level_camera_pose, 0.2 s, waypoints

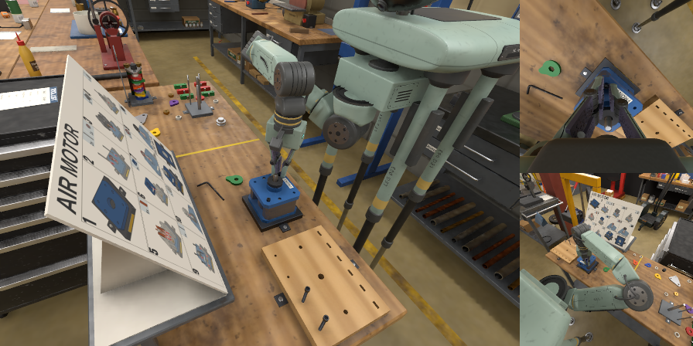R 84 444 548, 0 100 0, 92 0 -38, 8. Base. Camera 524, 4 64 77, 100 -7 0
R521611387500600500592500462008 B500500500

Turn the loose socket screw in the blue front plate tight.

R520611387500600500560500420005
